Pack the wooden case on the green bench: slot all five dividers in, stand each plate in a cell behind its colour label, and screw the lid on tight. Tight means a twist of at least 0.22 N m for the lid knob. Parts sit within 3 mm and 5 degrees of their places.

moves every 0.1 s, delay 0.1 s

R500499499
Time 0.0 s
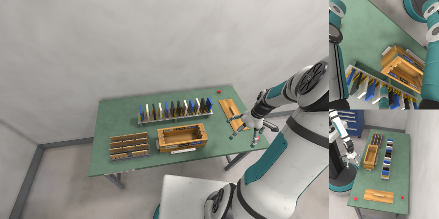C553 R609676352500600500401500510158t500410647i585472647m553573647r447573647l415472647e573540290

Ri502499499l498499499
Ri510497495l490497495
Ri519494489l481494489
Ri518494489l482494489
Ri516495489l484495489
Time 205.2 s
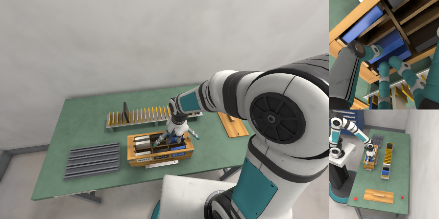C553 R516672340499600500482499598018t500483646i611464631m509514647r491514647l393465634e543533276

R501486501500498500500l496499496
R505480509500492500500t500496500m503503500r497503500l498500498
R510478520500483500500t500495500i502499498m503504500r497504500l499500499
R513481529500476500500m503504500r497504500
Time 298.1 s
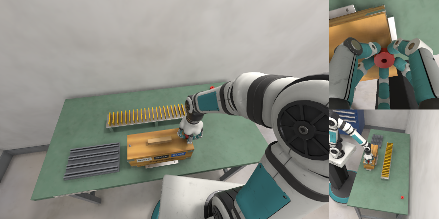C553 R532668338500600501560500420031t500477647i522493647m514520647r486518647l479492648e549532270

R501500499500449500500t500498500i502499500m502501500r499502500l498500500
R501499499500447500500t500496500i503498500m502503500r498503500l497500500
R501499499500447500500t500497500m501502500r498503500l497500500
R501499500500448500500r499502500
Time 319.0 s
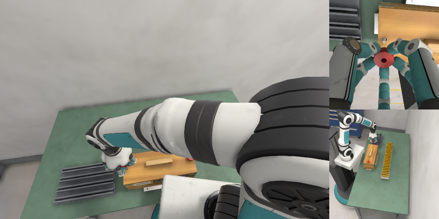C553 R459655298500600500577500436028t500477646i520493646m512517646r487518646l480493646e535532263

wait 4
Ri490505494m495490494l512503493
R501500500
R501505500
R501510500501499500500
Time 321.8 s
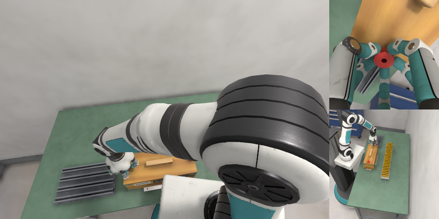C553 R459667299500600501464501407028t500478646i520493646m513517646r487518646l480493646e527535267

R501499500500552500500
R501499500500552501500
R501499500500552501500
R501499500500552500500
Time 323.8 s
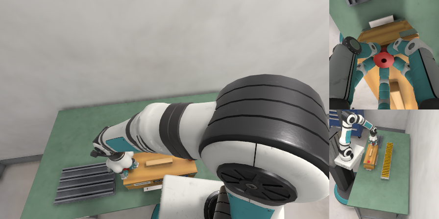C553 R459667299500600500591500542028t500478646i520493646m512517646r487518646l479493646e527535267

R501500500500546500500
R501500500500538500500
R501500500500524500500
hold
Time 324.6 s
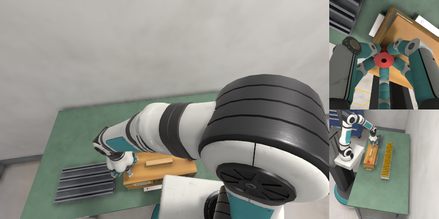C553 R459667299500600500597500476028t500478646i520493646m512518646r487518646l480493646e527535267

R501500500500471500500
R501500500500459500500m501500500r500501500l499500500
R501500500500452500500t500499500i501500500m501500500r500501500l499500500
R501499499500448500500t500498500i502499500m501501500r499501500l499500500
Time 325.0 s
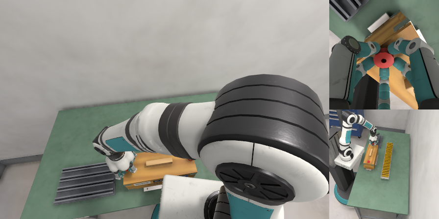C553 R459667299500600500597500523032t500476646i522493646m513519646r486519646l478492646e527535267

R501499499500448501500
R501499500500448501500t500499500m501501499l499501499
R501499500500448500500t500501500
R501499500500448500500t500501500m501501500r499501500l498500500
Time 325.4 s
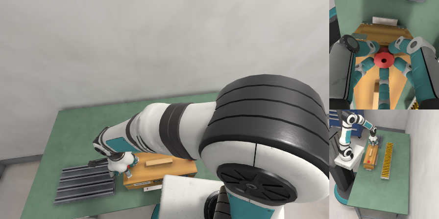C553 R459667299500600500552500585034t500474646i524493646m514520646r485520646l477493646e527535267

R501500500500448500500t500499500i501499500
R501500500500448500500m501501501l499499501
R501499500500448500500
R501499500500448500500i501500500l499499500
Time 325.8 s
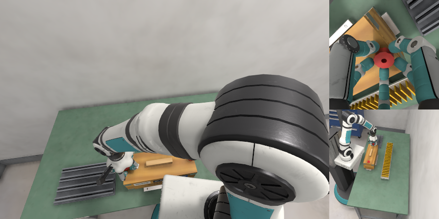C553 R459667299500600500476500597036t500474646i524492646m515521646r485521646l475492646e527535267

R501499500500448500500m501501500
R501499499500448500500
R501499499500448500500
R501499500500448500500
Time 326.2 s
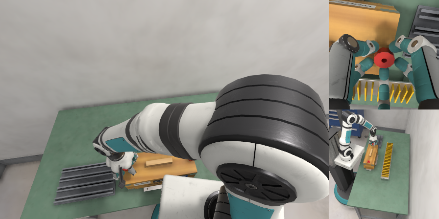C553 R459667299500600500414500552037t500473646i525492646m516522646r485521646l474492646e527535267

R501500500500448500500
R501500500500448500500
R501499500500448500500
R501499500500448500500
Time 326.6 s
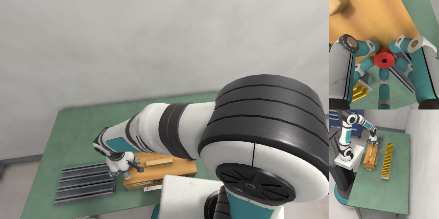C553 R459667299500600500403500475038t500473646i525492646m516522646r485521646l474492646e527535267

R501499499500448500500
R501499499500448500500
R501499500500448500500
R501499500500448500500
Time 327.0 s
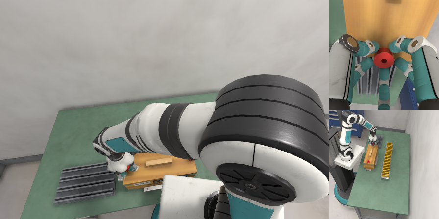C553 R459667299500600500449500414038t500473646i525492646m516522646r485521646l474492646e527535267

R501500500500448501500
R501500500500448501500
R501499500500449500500
R501499500500449500500
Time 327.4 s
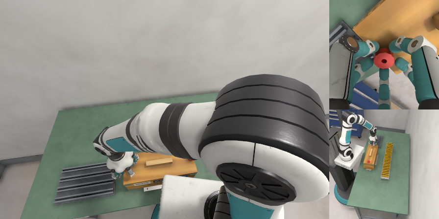C553 R459667299500600500516500401038t500473646i525492646m516522646r485521646l474492646e527535267

R501499499500454500500t500503500i497501500m498497500r502497500l503501500
R501499499500462500500m497496500l504501500
R501499500500475500500t500504500r502497500
R501499500500489501500t500504500i497501500m497496500r503496500l504501500
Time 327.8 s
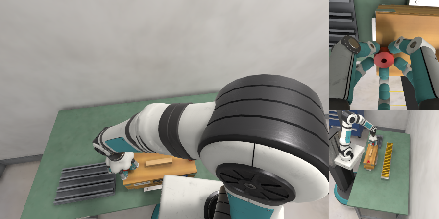C553 R459667299500600500575500433033t500475646i523492646m515520647r486520646l476492646e527535267

R501499500500508501500t500499500i497501500m497496500r501500500l504502500
R501500500500525500500i497501501m500499500l504502500
R501500500500538500500t500502499i499501499m498498498r502496498l502501499
R501500500500547500500t500506498i495502497m495494496r505492496l507501496
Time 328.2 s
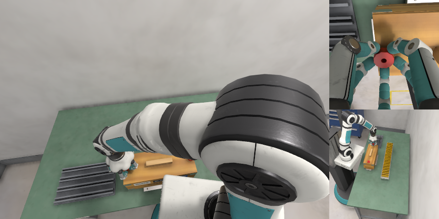C553 R459667299500600500564500423032t500475646i521492647m514518647r487520647l478494647e527535267

R501500500500551500500t500509497i490504494m492490494r507488494l511503494
R501500500500552500500t500509496i489504494m492489493r508488493l512503493
R501499500500552500500m492490494l512503494
R501499500500552500500
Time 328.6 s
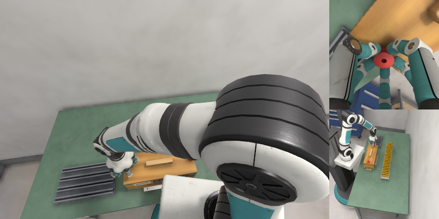C553 R459667299500600500492500400028t500478646i520492646m513517646r488519646l479494646e527535267

R501499500500552500500
R501499500500553500500r506488494
R501499500500553500500
R501499500500552500500
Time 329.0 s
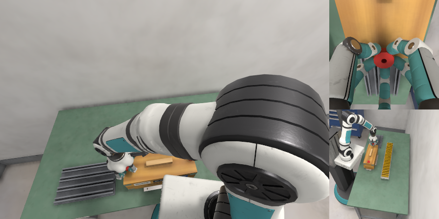C553 R459667299500600500423500436028t500478646i520492646m513517646r488519646l479494646e527535267

R501499500500552500500i491505495
R501499500500552500500
R501499500499552500500
R501499500499552500500
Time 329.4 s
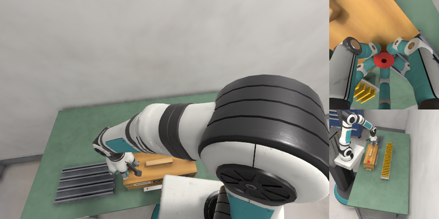C553 R459667299500600500400500509028t500478646i520492646m513517646r488519646l479494646e527535267

R501499500500553500500
R501499500500553500500
R501499500500552500500
R501499500500552500500
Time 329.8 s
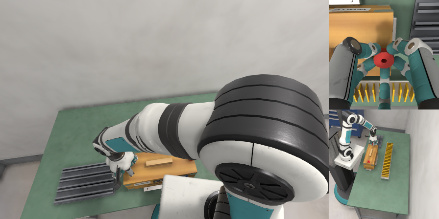C553 R459667299500600500437500577028t500478646i520492646m513517646r488519646l479494646e527535267

R501499500500552500500
R502499500500552500500
R501499500500552500500
R501499500500552500500
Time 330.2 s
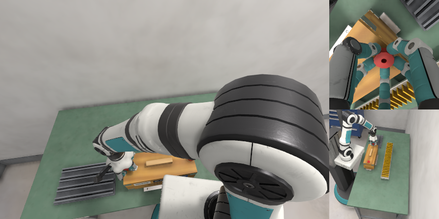C553 R459667299500600500510500599028t500478646i520492646m513517646r488519646l479494646e527535267

R501499500501553500500
R501499500501553500500i491506495m491491494r506487493l511502495
R501499500500552501500
R501499500500552501500
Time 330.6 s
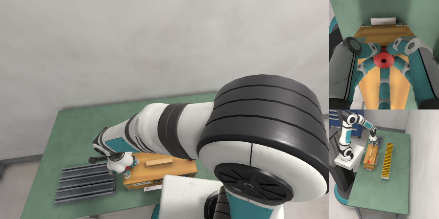C553 R459668299500600500578500562028t500478646i520493646m513517646r488519646l479494646e527535267

R501499499500552500500
R501499499500548500500
R501499500500541500500
R501499500500529500500
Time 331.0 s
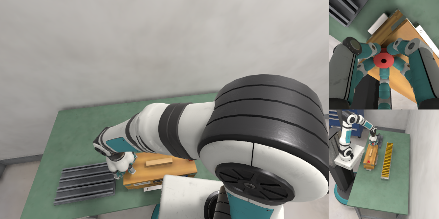C553 R459668299500600500600500493028t500478646i520493646m512517646r487518646l479494646e527535267

R501499499500514500500i492505496m493490494l511504495
hold
hold
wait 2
R501499500500501500500t500505498i495503498m496494497r504493497l506502497
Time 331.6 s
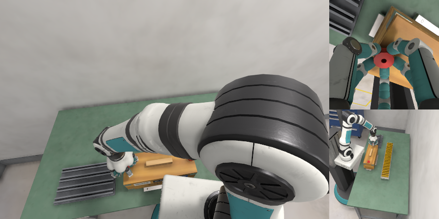C553 R459668299500600500597500474028t500478646i520493646m513517646r487518646l479494646e527535267

R501499500500499500500t500501500i499500500m500499500r500499500l501500500
R501499500500486500500t500499500i501500500m500501500r499500500l499500500
R501500500500471500500m500501500r499500500
R501500499500459500500t500499499i501500499m501500499r500501499l499500499
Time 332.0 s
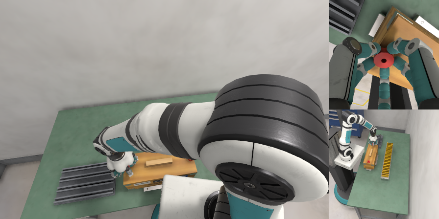C553 R459667299500600500598500482030t500477646i521493646m513518647r487519647l478493647e527535267

R501500499500452500500t500499500i501499500m501500500
R501499500500449500500t500498500i502499500m502501500r499502500l498499500
R501499500500448500500i502499500m502501499
R501499500500447501500t500499500i502499500r499501500l499500500
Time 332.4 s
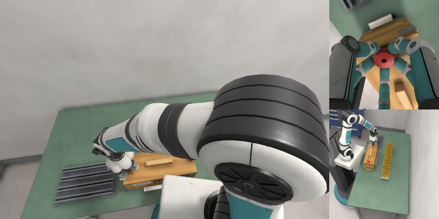C553 R459668299500600500587500549033t500475646i523492646m514519647r486520646l477493646e527535267

R501499500500447501500i501500500m501501500r499501500l499500500
R501499500500448500500m501502500
R501500499500448500500t500499500i501500500l499499500
R501500499500448500500m500501500r499500500
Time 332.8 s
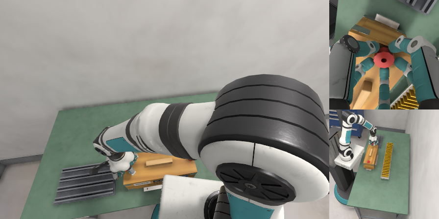C553 R459667299500600500526500596036t500474646i525492646m516521646r485522646l475493646e527535267

R501499500500448500500
R501499500500448500500
R501499500500448500500
R501499500500448500500
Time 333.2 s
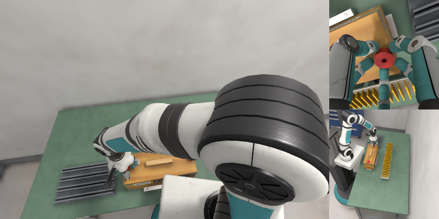C553 R459668299500600500450500587038t500473646i525492646m516522646r484521647l475492646e527535267

R501499500500448500500
R501499500500448500500
R501499500500448500500
R501499500500448500500
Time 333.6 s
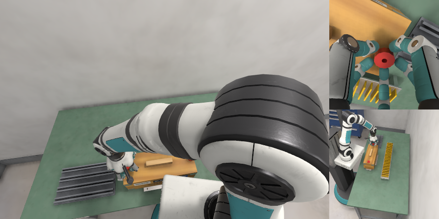C553 R459668299500600500406500535038t500473646i525492646m516522646r484521647l475492646e527535267

R501500499500447500500
R501500499500447500500
R501499500500448500500
R501499500500448500500
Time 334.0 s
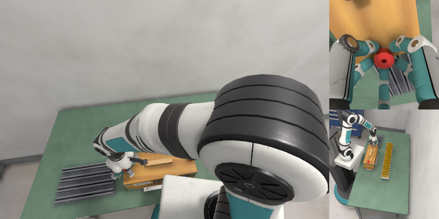C553 R459668299500600500414500448038t500473646i525492646m516522646r484521647l475492646e527535267

R501499500500448500500
R501499500500448500500
R501499500500448501500
R501500499500448501500
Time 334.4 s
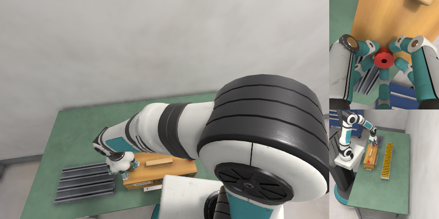C553 R459667299500600500476500403038t500473646i525492646m516522646r484521647l475492646e527535267

R501499499500448500500
R501499500500448500500
R501499500500453500500t500503500i497501500m498498500r502497500l503501500
R501500500500462500500t500504500m498497500r503496500l504501500
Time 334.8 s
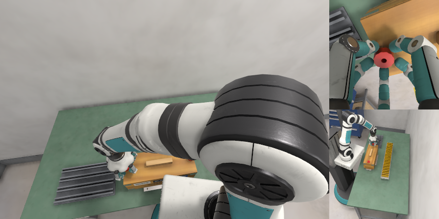C553 R459667299500600500544500410038t500473646i525492646m516522646r484521647l475492646e527535267

R501499500500476500500l504501500
R501499500500490501500i496501500m498497500r503496500l504501500
R501499500500507501500t500499500m498497501r501500500l502501500
R501499500500524500500i496501500m501501500l500501500
